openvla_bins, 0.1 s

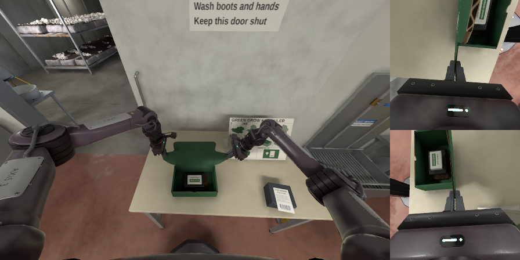R 180 157 752, -57 58 58, 0 -71 71, 2. L -168 140 736, 14 70 70, 0 71 -71, 2. Base. Head 0 45. Camera 818, 0 -71 -71

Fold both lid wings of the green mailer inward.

128 129 127 128 132 131 7 128 129 127 128 124 124 7 128 128 128 128 128
